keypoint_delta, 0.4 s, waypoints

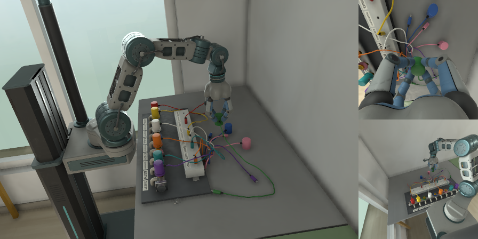R 103 606 1006, 1 100 0, 68 -1 -73, 27, tips 0 -23 156, 23 0 157, 0 23 157, -24 0 157. Base. Camera 782, -5 52 85, 100 10 0

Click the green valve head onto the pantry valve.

R397501566499499471499499530t500530481i454500463m500452463r546500464 B500500500
